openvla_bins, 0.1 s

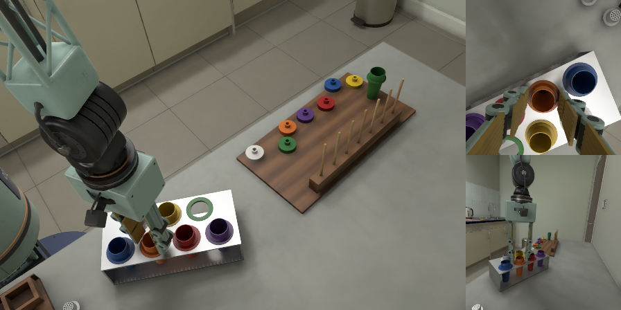R -165 161 803, 9 61 79, -91 -28 32, 49. Base. Camera 1633, -9 -61 -79

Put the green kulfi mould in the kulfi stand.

132 121 125 128 128 128 72 128 128 128
